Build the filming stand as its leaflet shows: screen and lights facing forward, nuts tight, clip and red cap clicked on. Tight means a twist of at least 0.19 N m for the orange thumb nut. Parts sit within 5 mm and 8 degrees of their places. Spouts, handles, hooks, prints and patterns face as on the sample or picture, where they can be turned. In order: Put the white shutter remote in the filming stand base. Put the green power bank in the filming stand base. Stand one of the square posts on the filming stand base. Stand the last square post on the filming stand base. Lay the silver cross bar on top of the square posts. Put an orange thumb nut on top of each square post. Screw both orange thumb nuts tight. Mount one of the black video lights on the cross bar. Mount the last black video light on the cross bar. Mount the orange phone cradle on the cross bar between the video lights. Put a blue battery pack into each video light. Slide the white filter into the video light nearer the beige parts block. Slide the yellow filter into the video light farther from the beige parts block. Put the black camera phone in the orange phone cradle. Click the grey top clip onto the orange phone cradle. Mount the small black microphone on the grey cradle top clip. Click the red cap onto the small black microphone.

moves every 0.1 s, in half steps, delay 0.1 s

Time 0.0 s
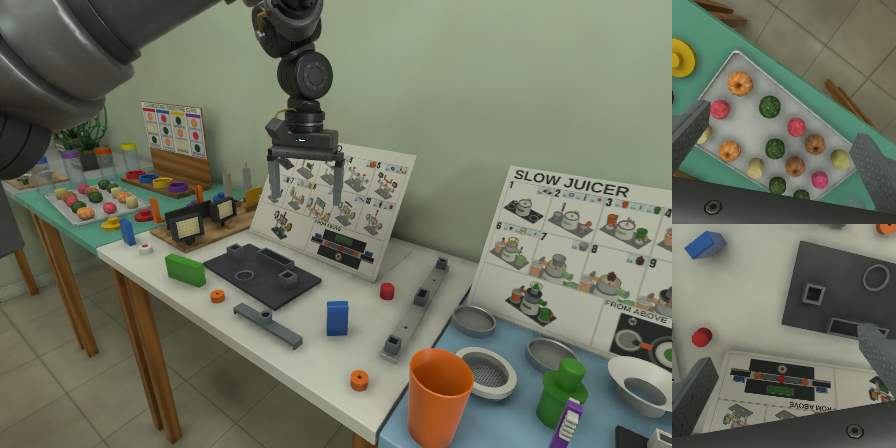C524 R484553404500600500403499524110e492461347 L284548491500600500403500524110e249466441

hold
R500496500 L500496500
R500486500e500486500 L500486500e500486500
R500470500e500470500 L500470500e500470500
R500454500e500456500 L500454500e500456500
R498444499e499448497 L499444497e501448498
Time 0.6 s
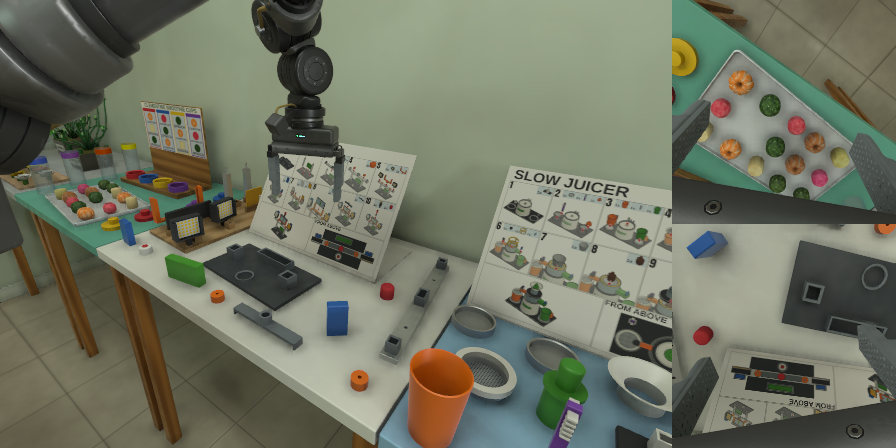C524 R484551405500600500403499524110e492458347 L284545491500600500403500524110e250464441

R498440499e497446496 L500440500e501446498
R501446498e498450499 L500446500e501450498
R501454498e500454500 L500454500e500454500
R500456500e500454500 L500456500e500454500
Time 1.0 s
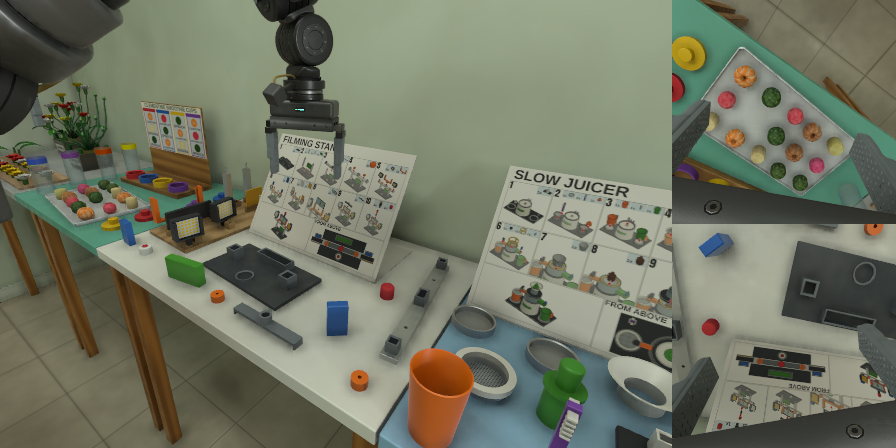C524 R483540404500600500403499524110e492448347 L284534491500600500403500524110e250454441

R500456500e500454500 L500456500e500454500
R500454500e500454500 L498454499e500454500
R500454500e500454500 L498454499e500454500
R498456499e502456501 L500456500e500456500
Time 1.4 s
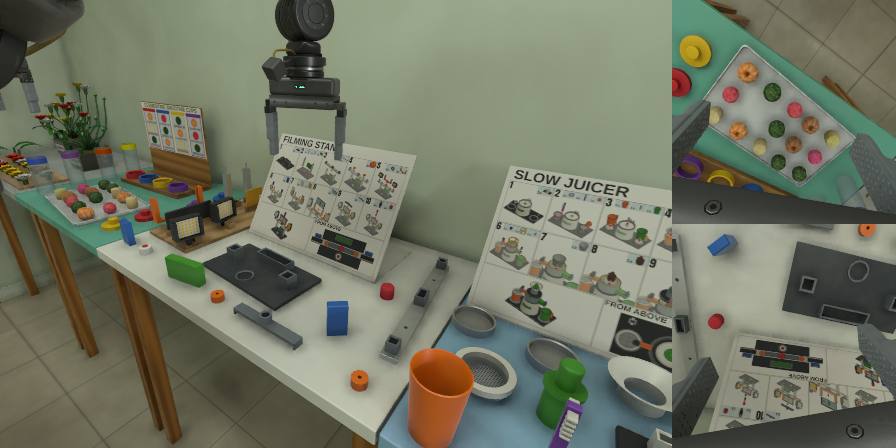C524 R484531404500600500403499524110e492439347 L284525491500600500403500524110e250445441

R500456500e500454500 L500456500e500456500
R500460500e502458501 L500460500e499458502
R500470500e503464504 L500470500e496464503
hold
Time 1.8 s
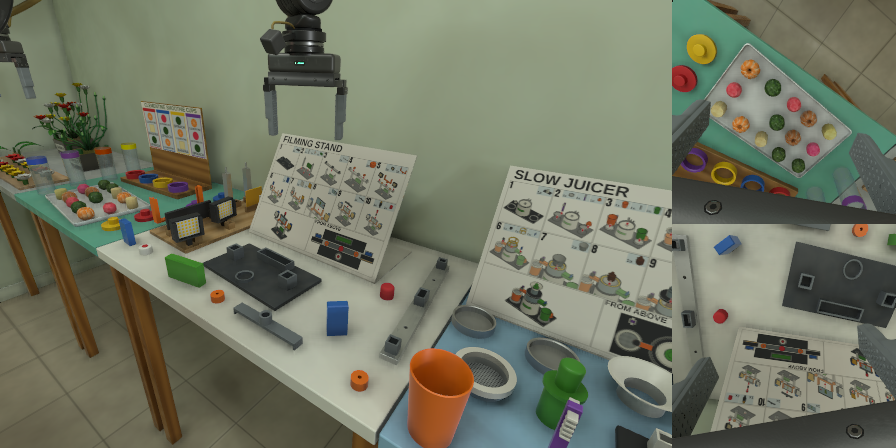C524 R484523405500600500403499524110e492431347 L284517491500600500403500524110e250436441

L500496500
L500500500
hold
hold
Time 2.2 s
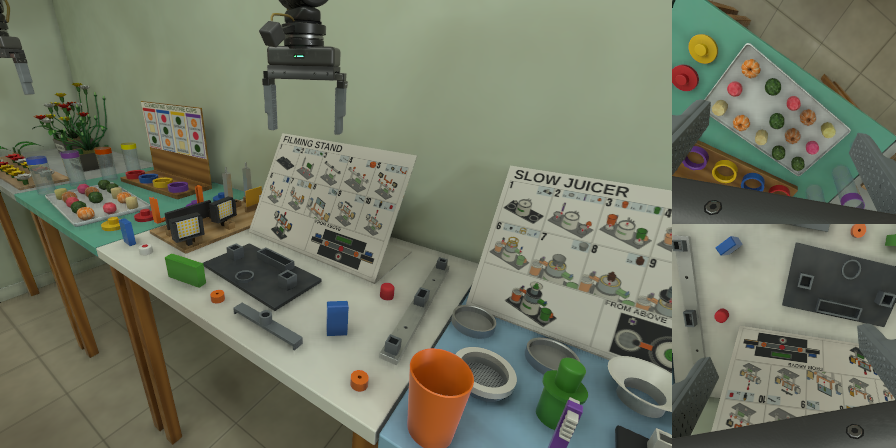C524 R483521404499600500403499524110e492428347 L284515491500600500403500524110e249434441

hold
B500500498
R500498500 B500500491
B500500481
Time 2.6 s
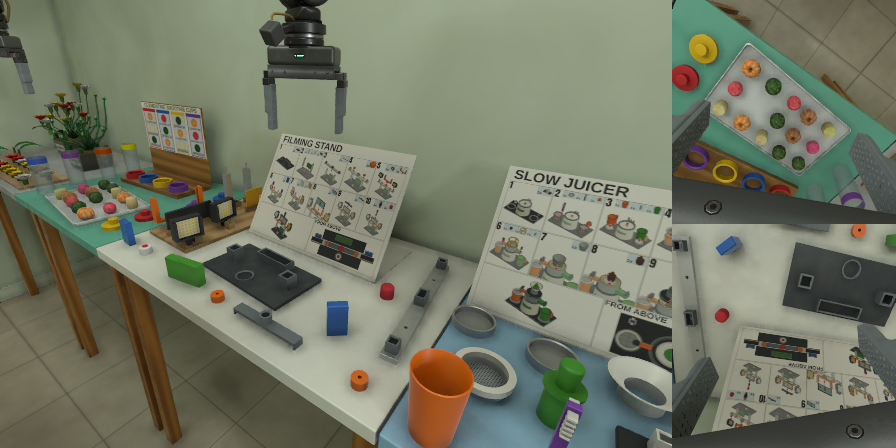C524 R484521404500600500403500525110e492428347 L285515491500600500403500525110e250434441

B500500470
R504500497 L505498498 B500500461
R504500495 B500500452
L504498500 B500500445
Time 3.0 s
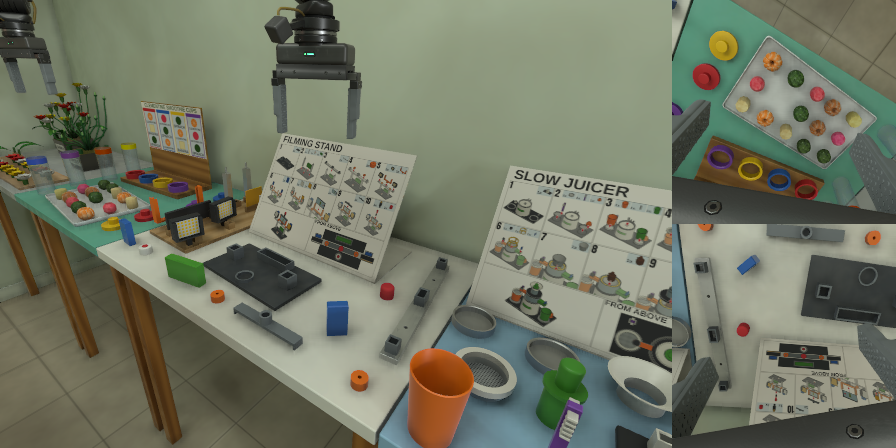C524 R490521391500600500406500534110e493428335 L300515496500600500406500534110e259434448

B500500438
R499500497 B500500431
L501500498 B500500425
B500500421
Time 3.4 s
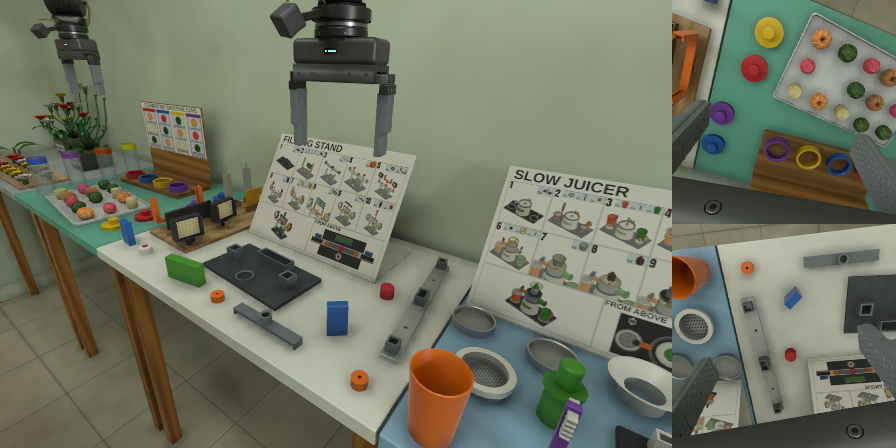C524 R499521362500600500414500551110e492428308 L332515501500600500414500551110e281434461

B500500419
L501498498 B500500417
B500500417
B500500419
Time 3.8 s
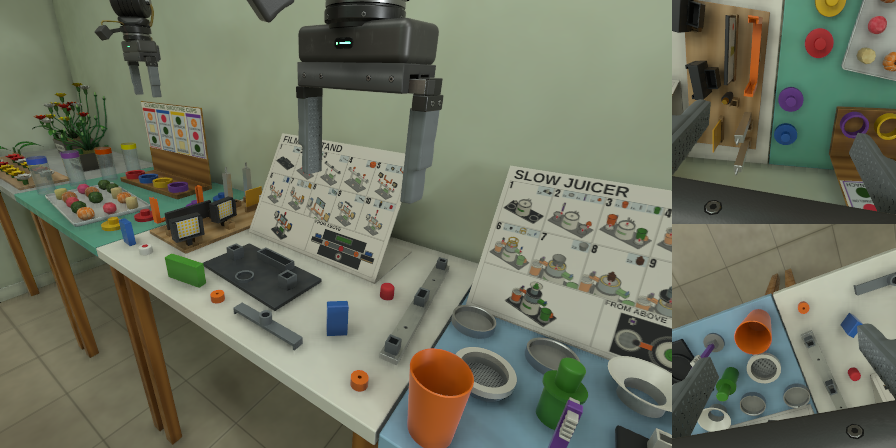C524 R502521324500600500428499570110e482428274 L374515499500600500428500570110e314434473

B500500420
B500500423
B500500428
B500500433
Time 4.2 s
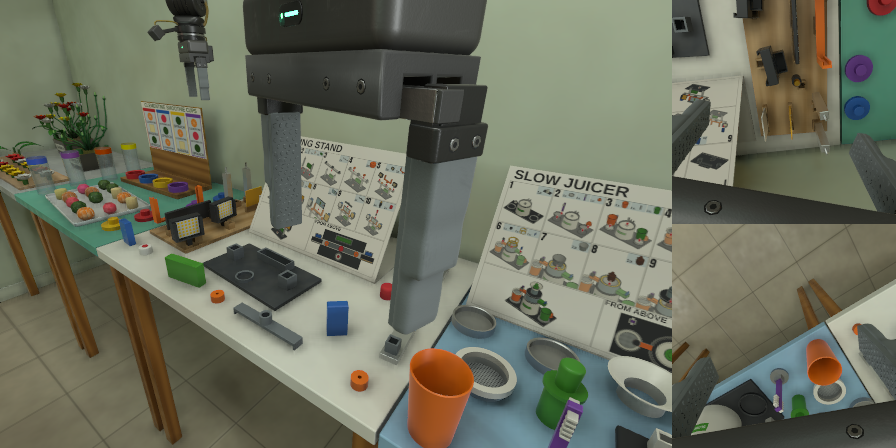C524 R496521287500600501446499584110e465428243 L412515487500600500446500584110e348434475

B500500440
L496500503 B500500448
R499498502 B500500457
B500500465
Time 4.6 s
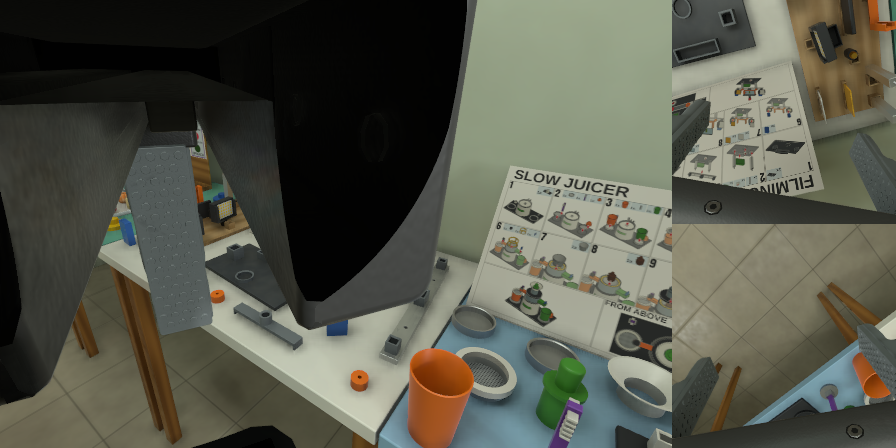C524 R487521262500600501461499592110e447428223 L437515474500600500461500592110e374434472

R500498504 B500500475
L499500502 B500500486
R502500505 L496500503 B502500495
B511500499
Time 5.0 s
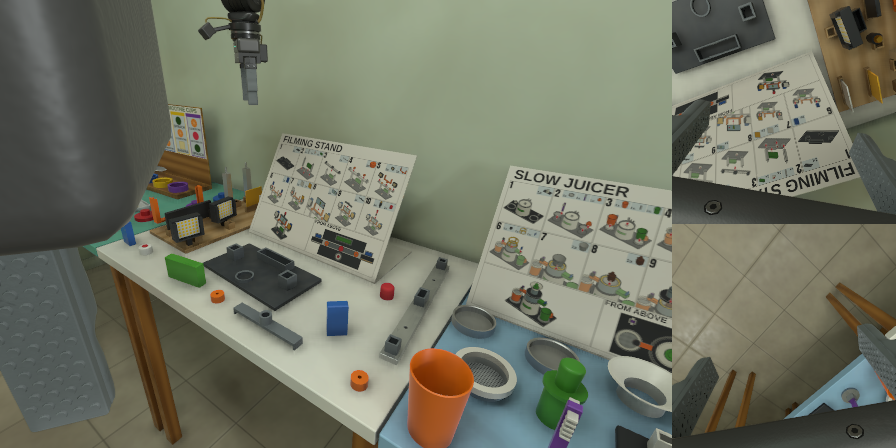C524 R482521253500600501467499594110e439428215 L446515467500600500467500595110e385434470

R501500503 B525500500
B540500500
B552500500
B557500500
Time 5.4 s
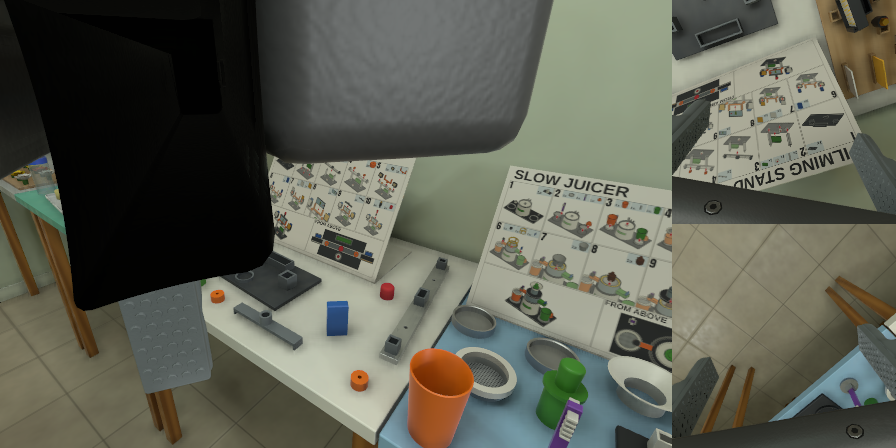C524 R492520257501600501467500595110e448428218 L456514471501600500467500595110e394434473

B557500500
B552500500
B540500500
B526500500
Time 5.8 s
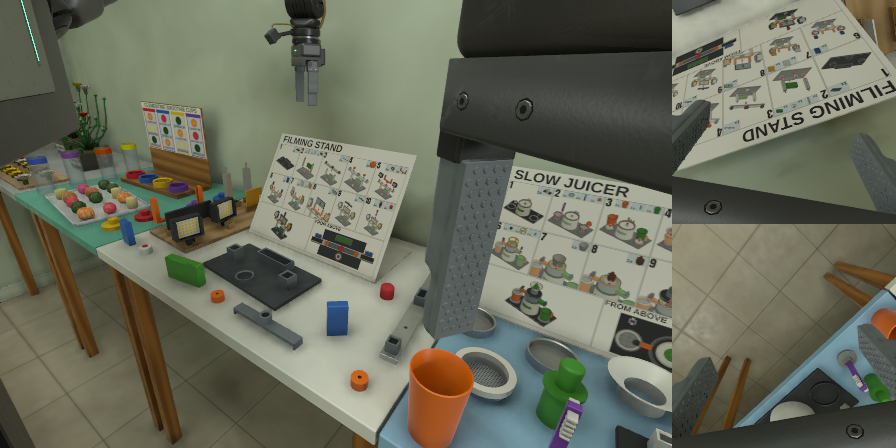C524 R516521265499600500467499595110e470428226 L480516479499600500467500595110e416434480

B511500502
B501500511
B499500526
R495496502 L492498503 B500500544
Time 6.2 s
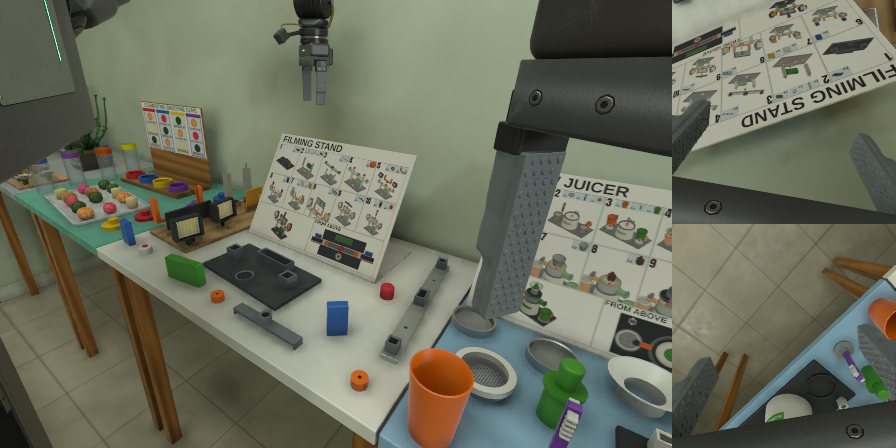C524 R521521269500600501466499594110e477428229 L481515482500600500466500594110e421434483

B500500557
R505500512 L502506510 B500500566
B500500569
R497498501 L496498500 B500500566
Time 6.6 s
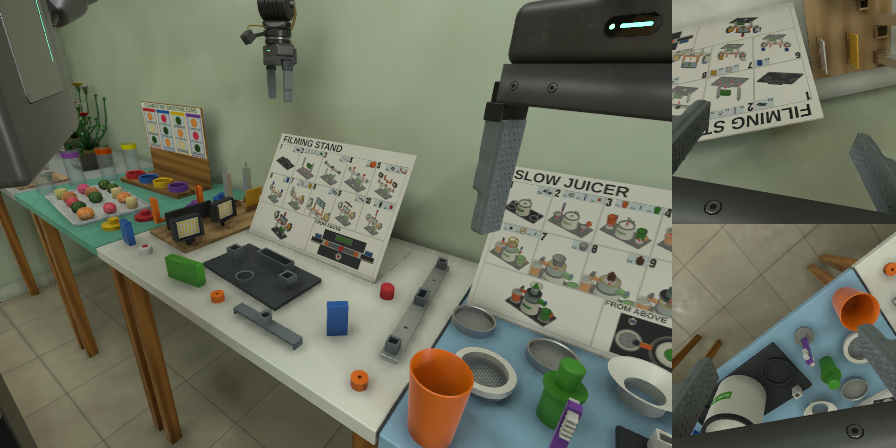C524 R532521295500600500450499587110e494428245 L455516498500600500450500587110e399434488

B500500560
B500500549
L504498497 B500500534
R504502497 B500500516
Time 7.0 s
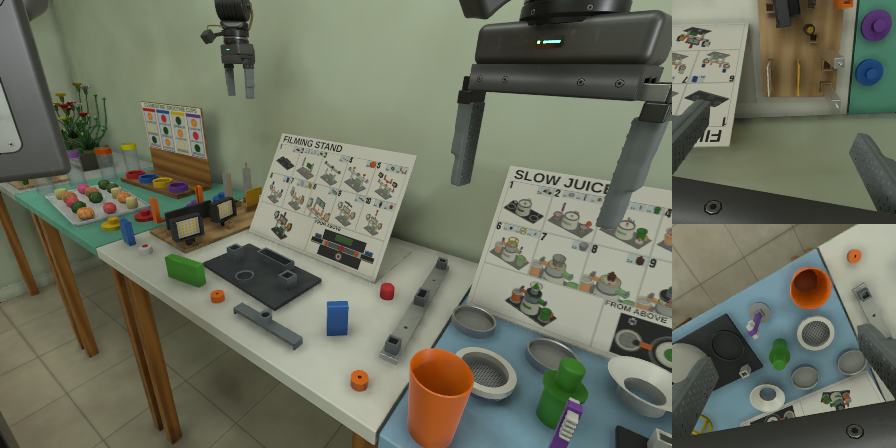C524 R537521320500600500437500577110e510428267 L428515508500600500437500577110e373434489

R503502495 L508500497
L504498495
hold
hold
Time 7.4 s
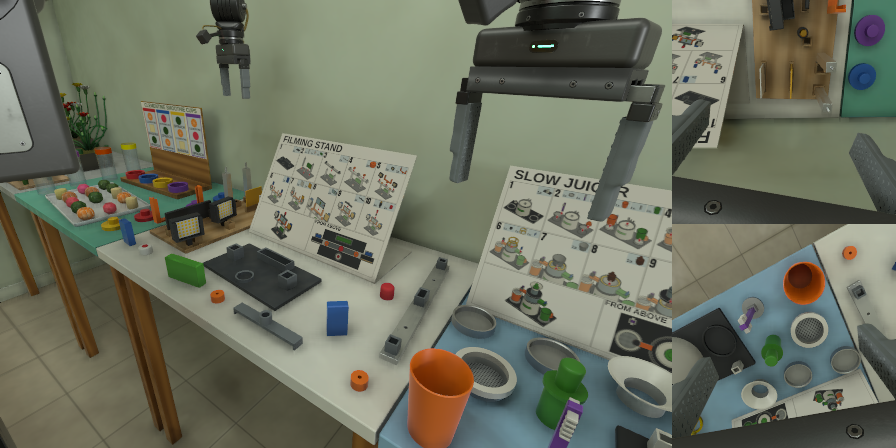C524 R538521322500600500435499576110e512428271 L427515508500600500435500576110e369434488

hold
hold
hold
hold
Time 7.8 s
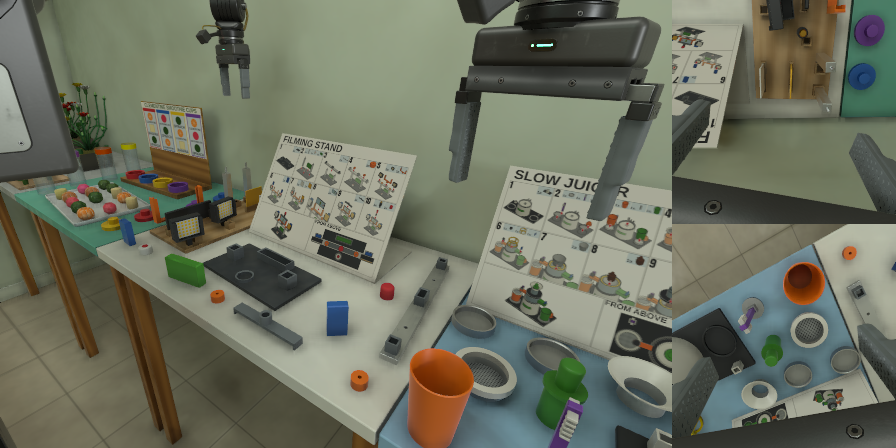C524 R538521322500600500435500576110e512428270 L426515508500600500435500576110e369434488

hold
hold
hold
hold
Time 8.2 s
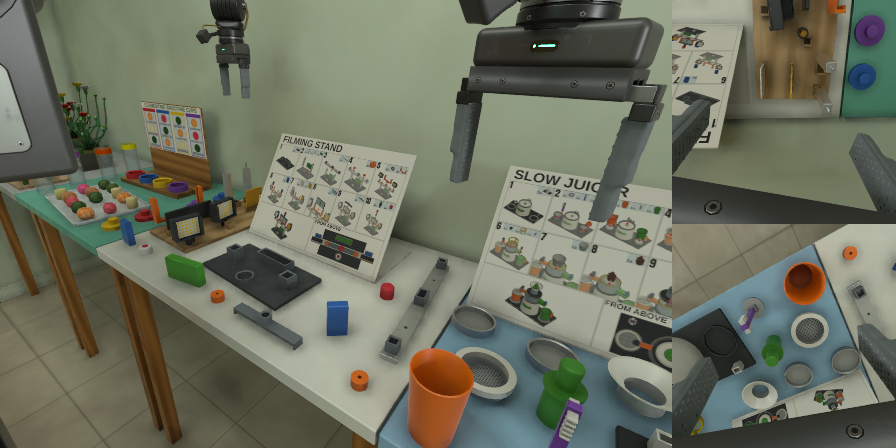C524 R538521322500600500435499576110e512428270 L426515508500600500435500576110e369434488

R502500496502500501500
R504500491504502500500
R508502484506502501500
R508502479510502503500e490512466
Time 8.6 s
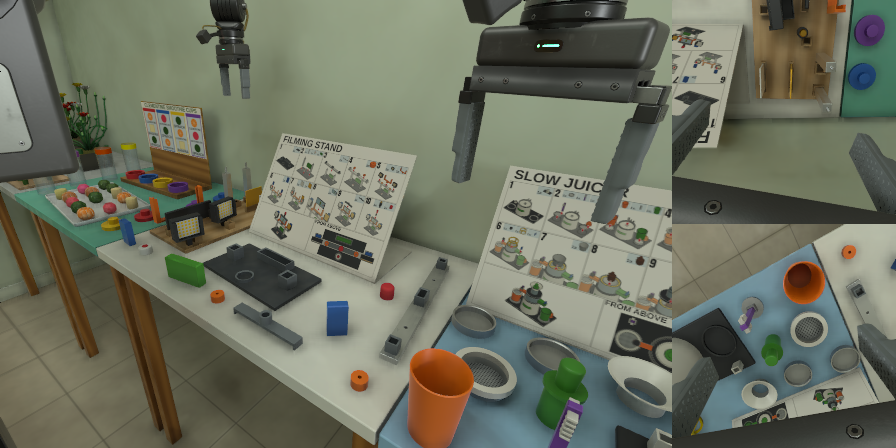C524 R538521321500600502436498577110e511429269 L426515508500600500435500576110e369434488

R510504476513502502500e487516458
R511506474514502503500e484522450
R511510472519502503500e483532443
R511516472522500504500e482542438
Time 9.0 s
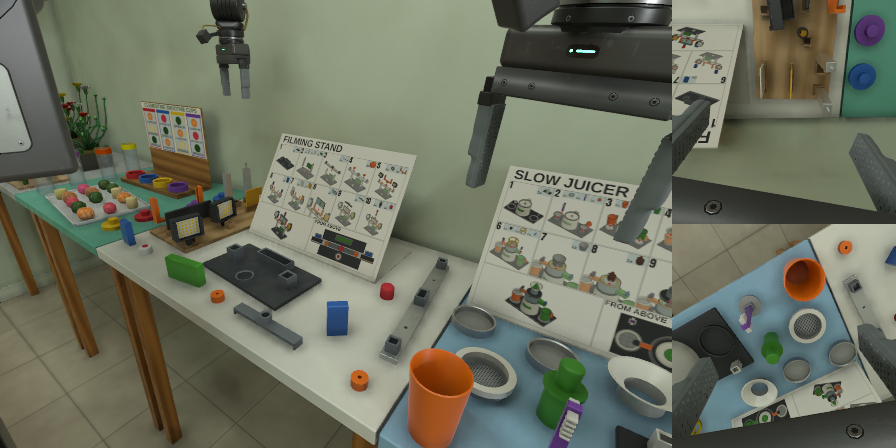C524 R540522316498599511437490577110e509432261 L426515508500600500435500576110e369434488

R510522476525500503500e482550436
R508530479527498504500e482562436
R504534487530496503500e483572438
R502542496534494503500e482586440
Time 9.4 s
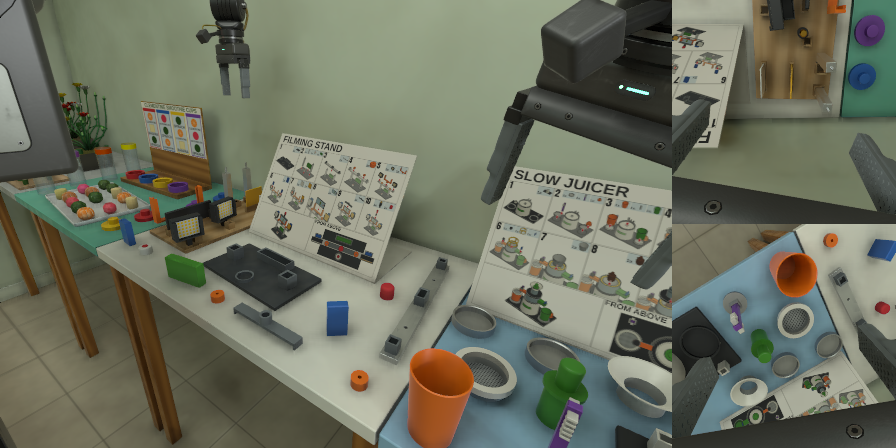C524 R542526312495596528437476573110e506441249 L426515508500600500435500576110e369434488

R499548511536492504500
R496554527538488503500
R493558546539484501500e500614473
R490558566543480499500e505622489
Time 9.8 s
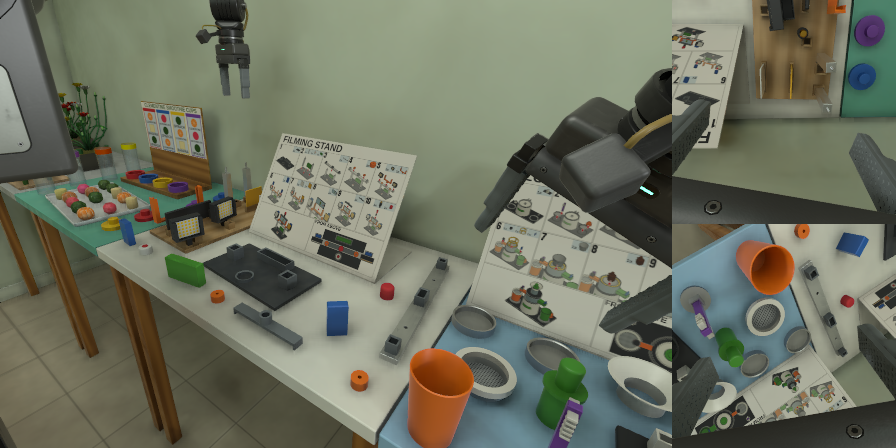C524 R542536315491586550433457561110e503459239 L426515508500600500435500576110e369434488

R484558588544478497500e511624505
R480552613545472495500e517624528
R472546631546468493500e528616547
R467532653547464490500e535610569
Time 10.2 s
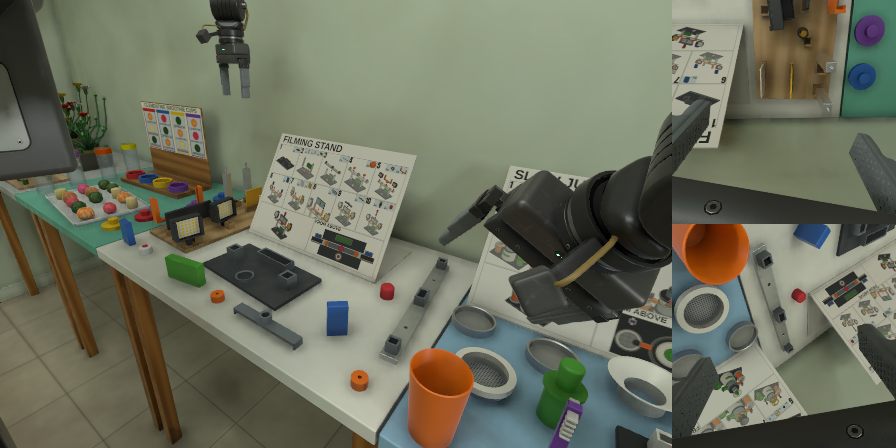C524 R539547333482568571424445534110e505483239 L426515508500600500435500576110e369434488

R457522666546462487500e540600586
R449506678545460482500e545586604
R436492685544456479500e548572624
R427476689542454474500e552550639
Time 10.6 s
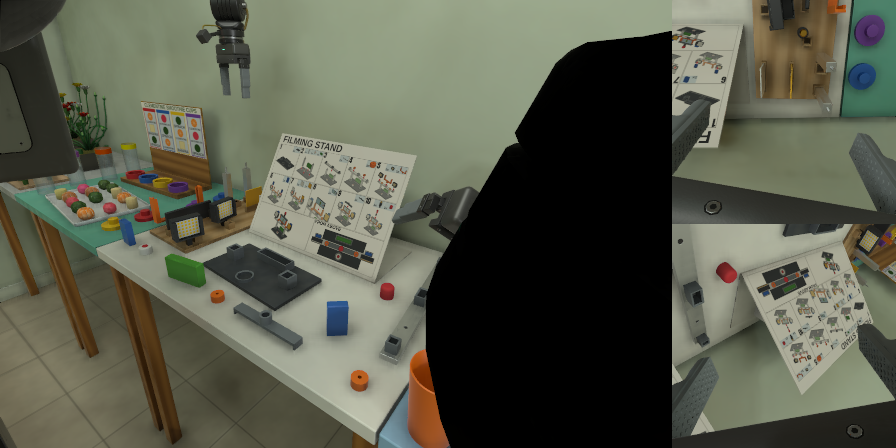C524 R530550365467547582415448495110e513503256 L427515508500600500435500576110e369434488

R418468685539452470500e549526646
R417476664527454467500e545504649
R427508631505458462500e542482650
R448540593482464455500e534460639
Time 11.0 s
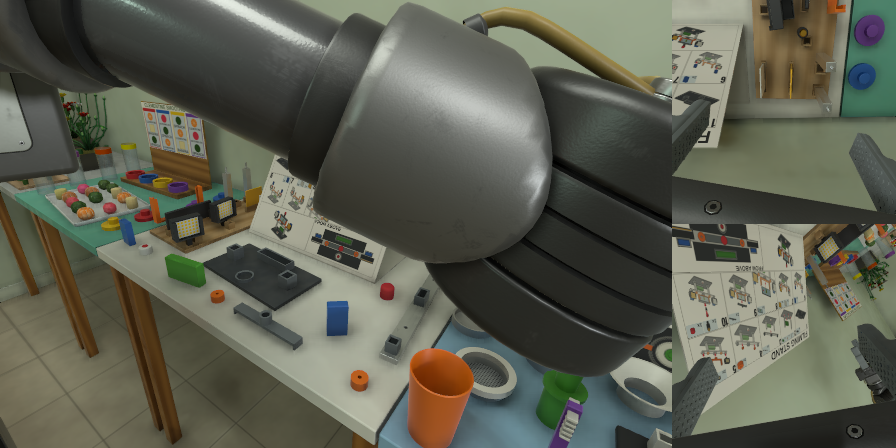C524 R515546400449538577414471458110e522510284 L426515508500600500435500576110e369434488

R469556563468466447500e529442637
R491552542465466440500e519432630
R510544525465466440500e511420619
R525532508466466441500e505410607
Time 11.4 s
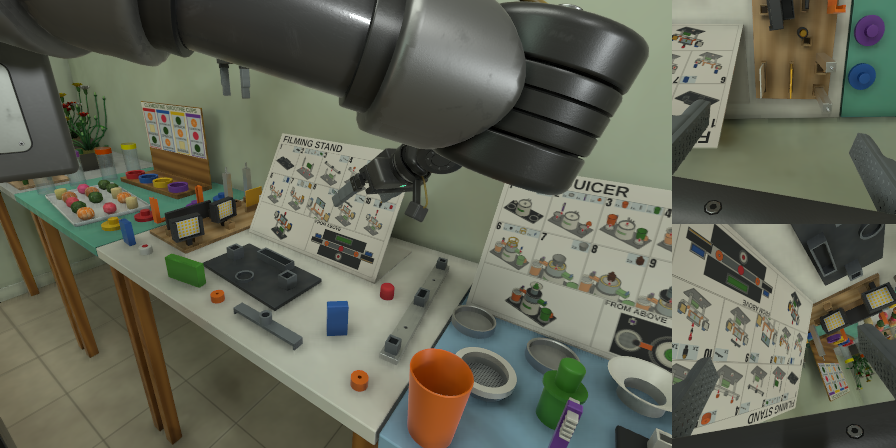C524 R510556412452568555419491442110e528500310 L426515508500600500435500576110e369434488

R543518494466466443500e496406598
R557504483466468446500e490408589
R565492476470472452500e488412574
R566486470474476463500e489420555
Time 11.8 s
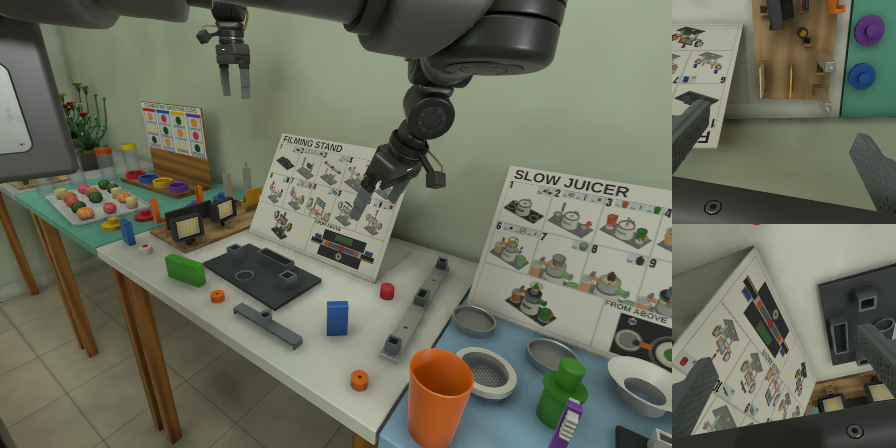C524 R518559411473592529433504425110e528483329 L426515508500600500435500576110e369434488

R563482466477480473500e487430540
R560480465479484479500e486440533
R558474468482488482500e487446527
R552474472484490483500e485452526
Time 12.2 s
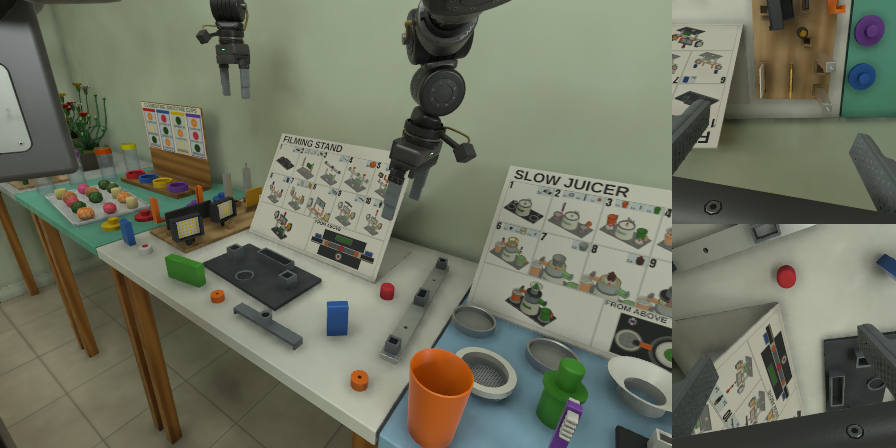C524 R531555404488599512444503417110e525469338 L426515508500600500435500576110e369434488

R548474475487492485500e486456520
R542472478488494488500e487464518
R536474480491496491500e489470513
R528480485493496492500e492476507
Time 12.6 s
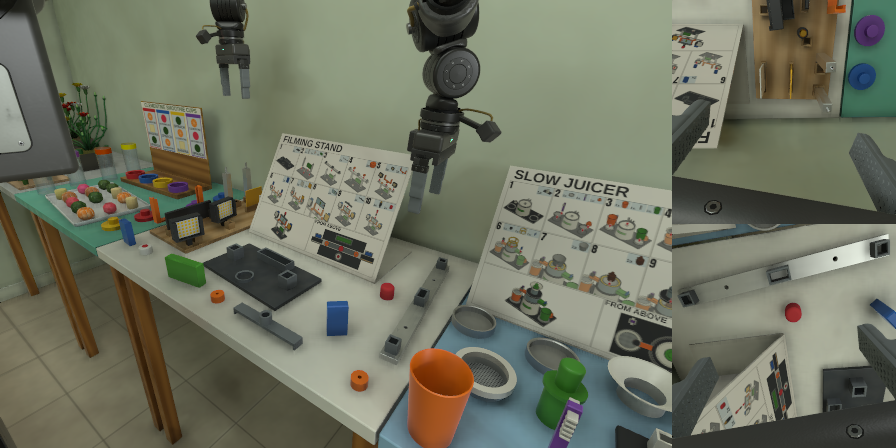C524 R540550400496600503449501414110e523461342 L426515508500600500435500576110e369434488

R519486489496498494500
R510492494
R504496497498500499500
hold
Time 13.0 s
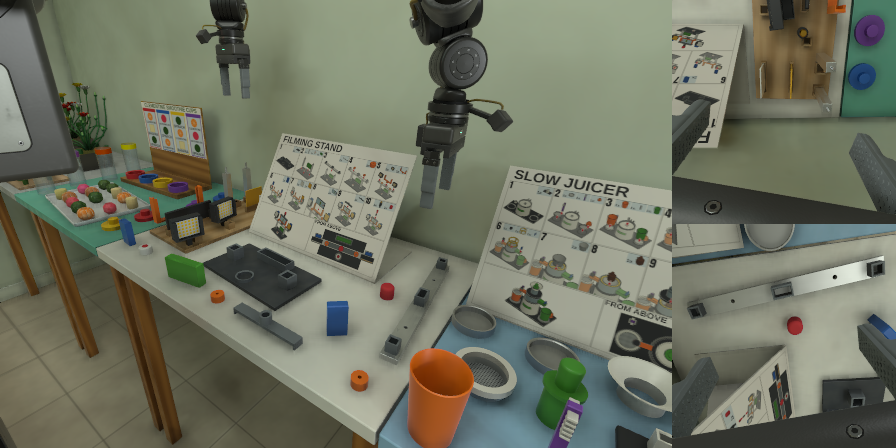C524 R543548398500600500450500413110e522457343 L426515508500600500435500576110e369434488

hold
hold
R500514500 L486502493
R500534500500500500479 L469508482500502500500
R500568500 L444528468500506500500
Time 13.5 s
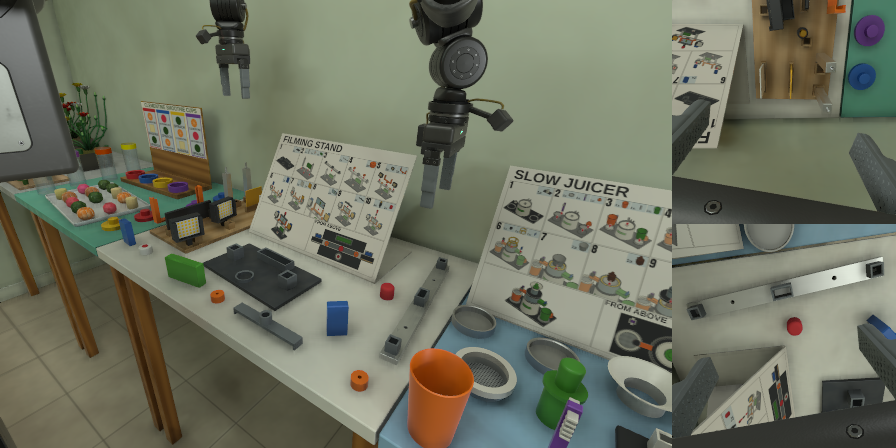C524 R543548398500600500450500413110e522458343 L426515508500600500435500576110e368434488

R497594501500500500460 L430548457500510500492
R500612500501500498460 L425566448500512500500
R500616500501500498468 L429574441498514499480e432536516
R503614499 L435576437498516499500
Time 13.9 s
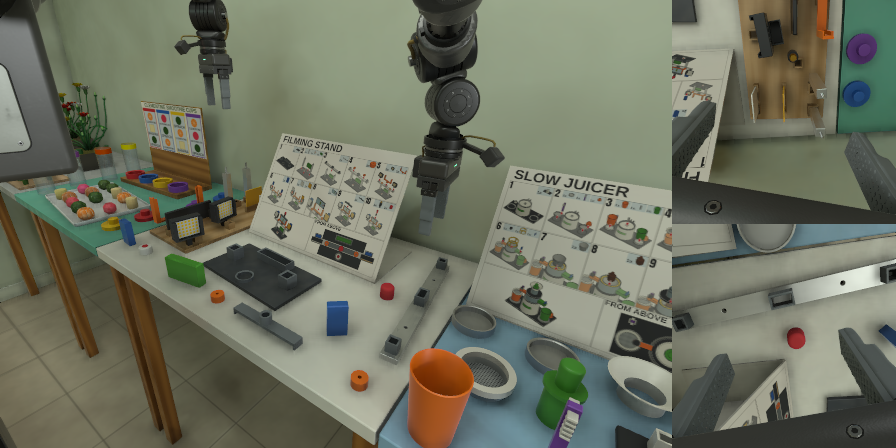C524 R543564398500600500450500413076e522469346 L414523500500600501440500580102e355439492

R500612500 L439578433500518500481
R500598500 L444580433500518500500
R500584500 L445582431499520502483
R500560500 L448584432497520501500e480562514
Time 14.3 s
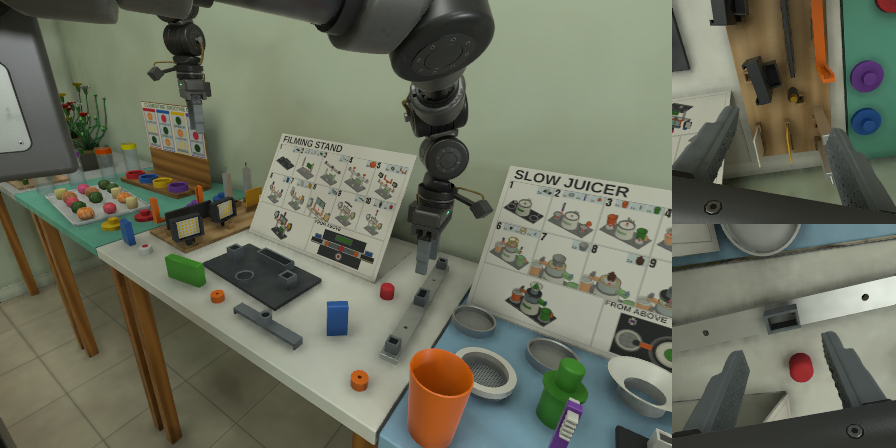C524 R543586398500600500450500413058e520484350 L402539488500600501449500586069e345447495

R500542500 L451584432498520499500e485566513
R500520500 L454584431500520500500e496566513
L455584429500520500500e504574511
R500500500 L459586429500520500500
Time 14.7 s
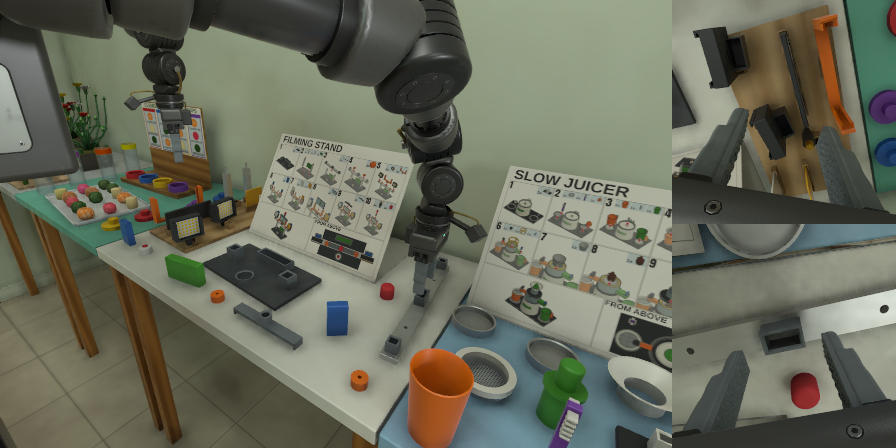C524 R543595398500600500450500413058e518492352 L392555475500600500461500592055e343459497

L458590431500520500500
L461588434500518500500e517586506
L461590434498516499500e513592500
L463590435498514499500e513594495
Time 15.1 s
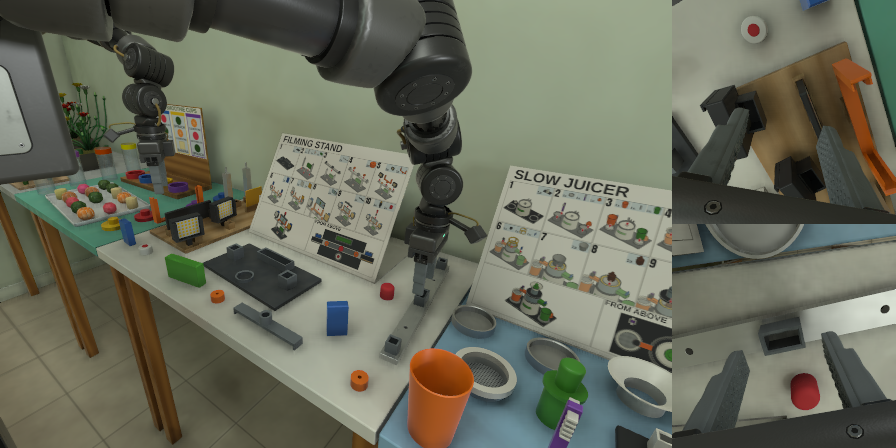C524 R543595398500600500450500413058e518492352 L384572462500600501474499596055e346474499

L465590440500512500500
L470582452500510500500e501590485
L476574464e486580484
L484556479500504500500e480560486
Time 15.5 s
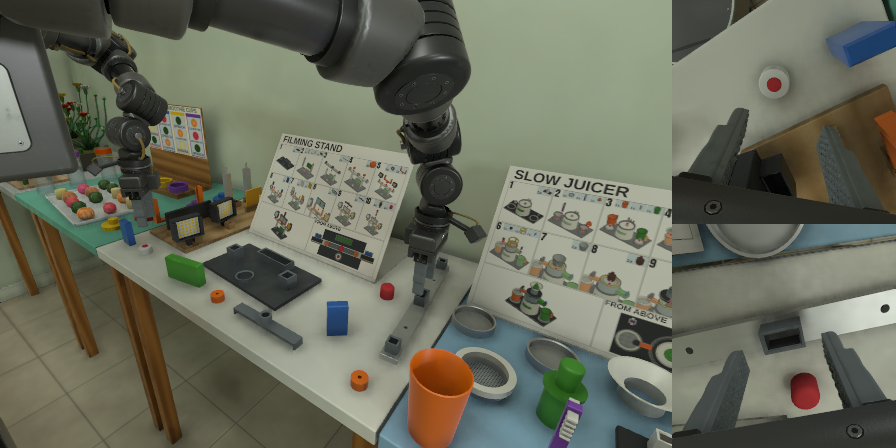C524 R543595398500600500450500413058e517492352 L377589450500600500482500598055e349492498

L492538489e488534492
L497520496e494516495
L501508498e498504499
Le499500502
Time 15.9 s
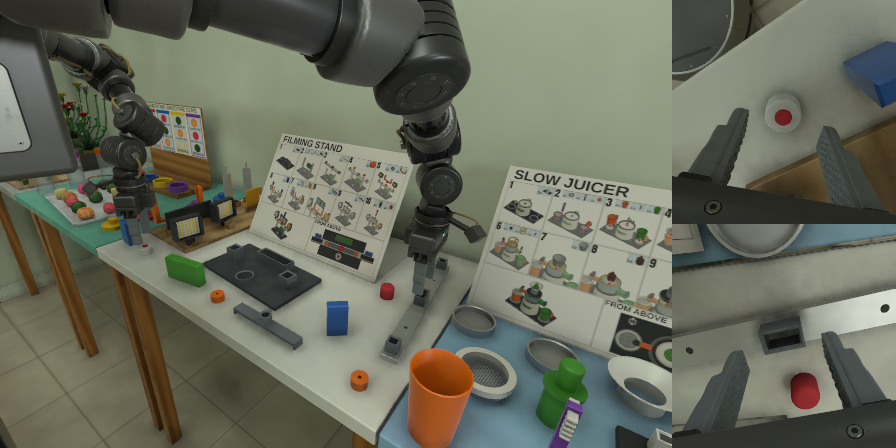C524 R543595398500600500450500413058e517492352 L375598448500600500484500599055e346500496

hold
hold
L500516500
L500532500
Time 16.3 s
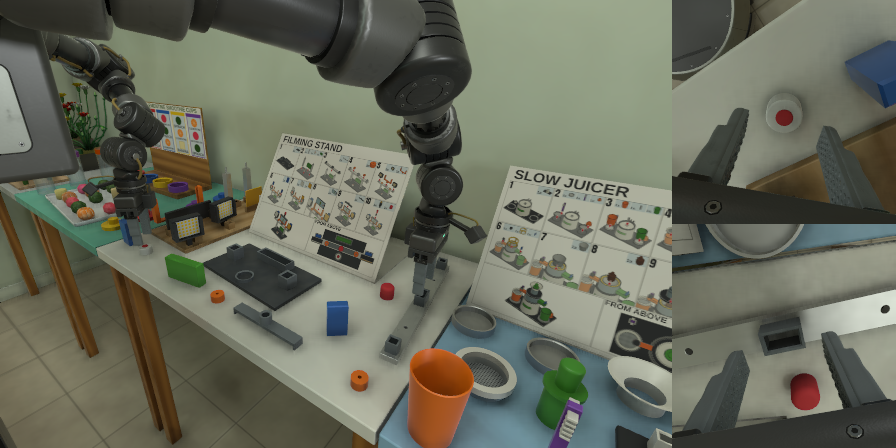C524 R543595398500600500450500413058e518492352 L375598447500600500484500599055e347500496

L500540500
L500534500499500497500
L500520500
hold
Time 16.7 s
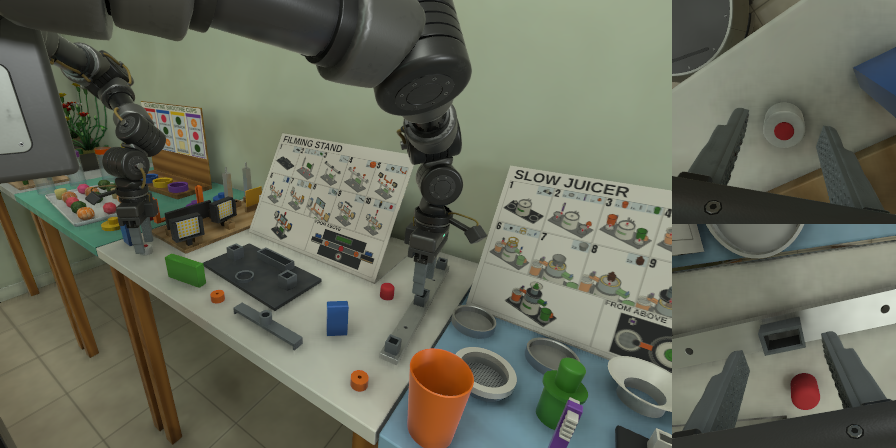C524 R543595398500600500450500413058e518492352 L375605447500600500484500599055e345504494

hold
L500500500500500500472
hold
L500500500
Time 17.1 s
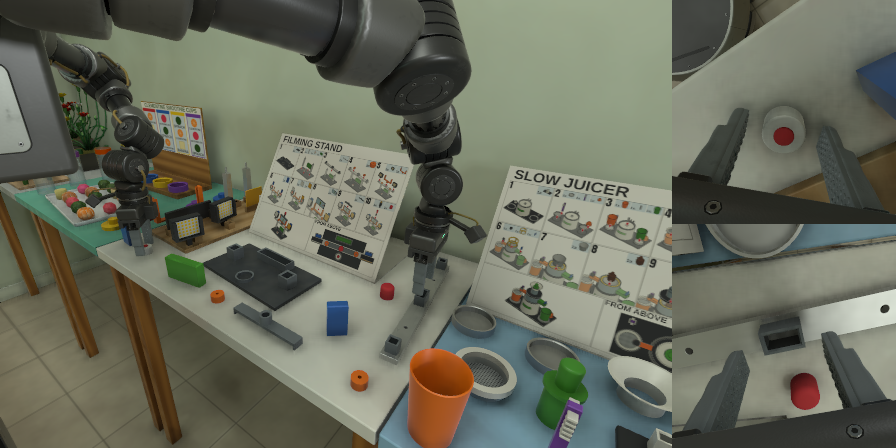C524 R543595398500600500450500413058e518492352 L375606447501600500484500599054e344505494

hold
hold
hold
L502476501
